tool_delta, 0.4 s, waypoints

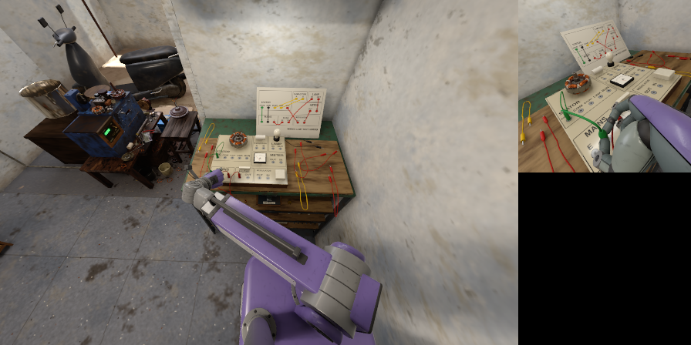R -230 686 482, -43 68 59, 87 13 48, 0, tips 17 38 103, 22 58 104, 7 33 70, -8 29 64, -17 31 56. Base. Head 2 55. Camera 1666, 0 82 58, 100 0 0

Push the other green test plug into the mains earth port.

R482500516501501504500t503512493i499491495m500500500r500500499l500500500 B500500500
